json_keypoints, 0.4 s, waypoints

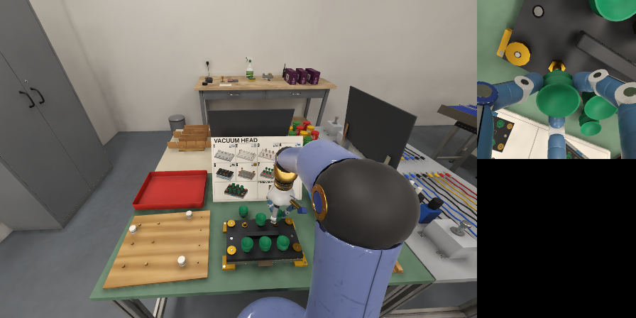R 446 -18 108, 0 0 -100, 1 100 0, 32, tips 0 -23 146, 22 14 146, -20 12 145. Base. Head -3 36. Camera 27 147 665, 81 -4 -58, -5 -100 0
{"arm": {"points": [445.2, -18.1, 227.8, 445.5, -44.4, 107.8, 446.0, 7.7, 107.7], "thumb": [0.0, -23.1, 146.2], "index": [21.7, 13.7, 146.1], "middle": [-20.1, 12.0, 145.4]}, "base": [0.0, 0.0, 0.000], "head": [-0.050, 0.624]}

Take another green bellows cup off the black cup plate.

{"arm": {"points": [505.0, -18.7, 247.5, 503.2, -37.5, 127.6, 508.0, -0.7, 127.5], "thumb": [0.0, -0.4, 135.3], "index": [-5.0, -4.4, 130.3], "middle": [4.9, -2.9, 130.5]}, "base": [0.1, 0.0, 0.000]}
